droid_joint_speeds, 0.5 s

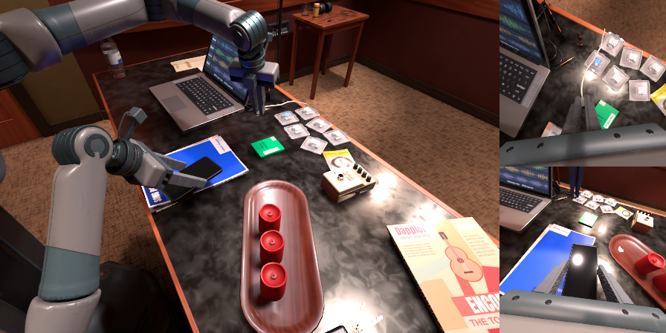R joints 49 -5 -66 117 -149 94 33, 466 256 85, 35 57 -74, 85 -52 0, 73. L joints 101 70 -105 100 -101 90 112, 570 562 95, 4 24 -97, 99 -14 1, 10. Torso joints 753. Camera 730 -153 560, -19 69 -70, 97 24 -2

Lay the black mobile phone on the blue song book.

[0.36, -0.21, -0.26, -0.17, 0.15, -0.09, 0.40, 0.51, 0.09, 0.06, 0.04, 0.64, 0.04, 0.10, 0.01, 1.00, 0.000]
